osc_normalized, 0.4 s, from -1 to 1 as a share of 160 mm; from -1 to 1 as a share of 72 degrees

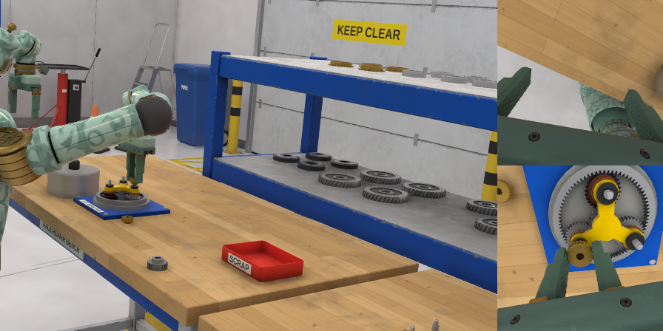R 520 -186 93, 0 0 -100, 11 99 0, 28. L 511 337 198, 0 1 -100, 0 -100 -1, 110. Base. Camera -782 -1636 537, 76 62 -19, 64 -76 9

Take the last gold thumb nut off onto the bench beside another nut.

[0.000, 0.000, 0.000, 0.001, -0.001, 0.058, 1.00, 0.000, 0.000, 0.000, 0.000, 0.000, 0.000, -1.00, 0.000, 0.000, 0.000]
